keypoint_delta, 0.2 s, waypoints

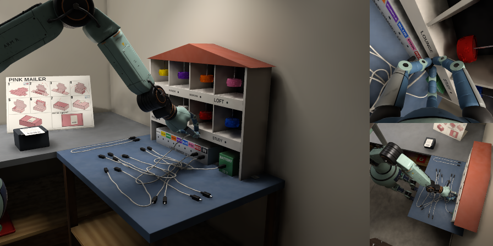R 39 326 1175, 57 59 57, 82 -41 -40, 7, tips 0 -8 145, 10 5 147, -12 10 144. Base. Camera 454, 0 24 97, 100 -1 0

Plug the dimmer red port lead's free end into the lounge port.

R500502508513495494501501498t500515491i500500500m517483488 B500500500
